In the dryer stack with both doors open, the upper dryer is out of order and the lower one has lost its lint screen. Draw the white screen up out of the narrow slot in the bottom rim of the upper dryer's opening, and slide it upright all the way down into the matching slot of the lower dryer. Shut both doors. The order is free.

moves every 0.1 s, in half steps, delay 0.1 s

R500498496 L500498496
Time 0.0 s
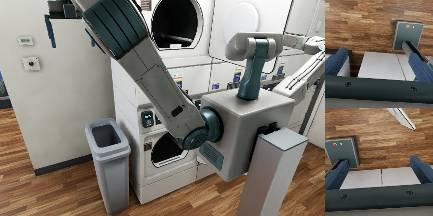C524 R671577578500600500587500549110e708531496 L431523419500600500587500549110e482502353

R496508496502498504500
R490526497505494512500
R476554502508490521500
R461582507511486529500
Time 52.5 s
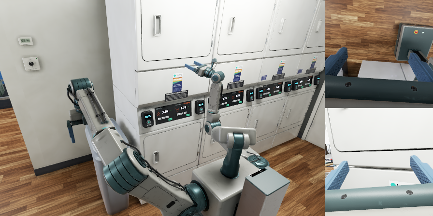C524 R550569586423475559561500580110e596673547 L431614419500600500587500549110e482594353

hold
hold
hold
hold
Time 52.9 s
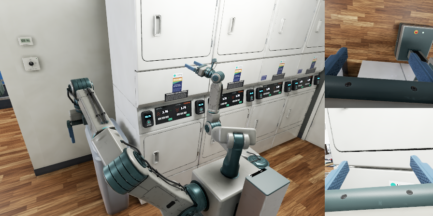C524 R551569586423475559561500580110e596673547 L431614419500600500587500549110e482594353

hold
hold
hold
hold
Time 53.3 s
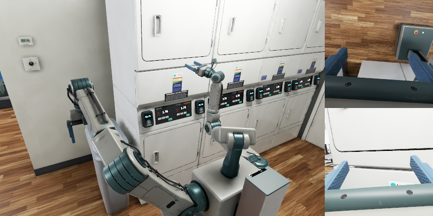C524 R551569586423475559561500580110e596673547 L431614419500600500587500549110e482594353

done
